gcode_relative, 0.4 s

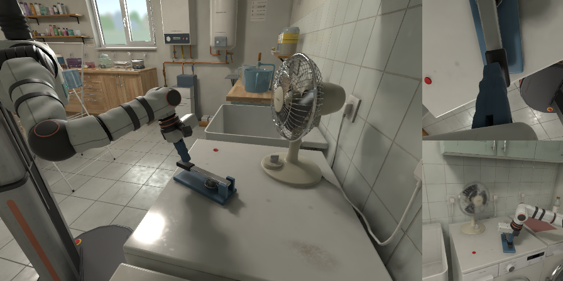R 416 -353 81, 27 -18 -95, -88 -45 -16, 0. Camera 193 -877 421, 47 77 -44, 85 -52 0

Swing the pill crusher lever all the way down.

G91 G1 X-6.5 Y16.3 Z57.0 A-0.3 B0.3 C0.1 S41.4
